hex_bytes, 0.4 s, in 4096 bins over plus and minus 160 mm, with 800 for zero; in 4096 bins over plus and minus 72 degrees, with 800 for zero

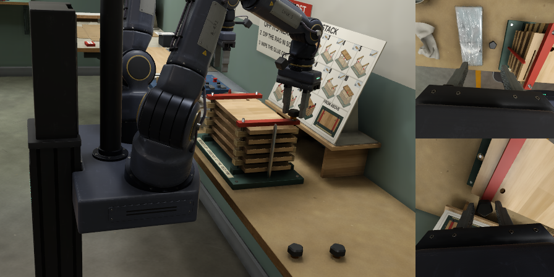R 271 412 1323, 0 100 0, -76 0 65, 42. L 72 379 1671, 0 100 0, 32 0 -95, 66. Base. Camera 606, 3 36 93, 100 -8 0

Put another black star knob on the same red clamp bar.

90261D6117FE8015F19F27FD7FC800800800800665800800800
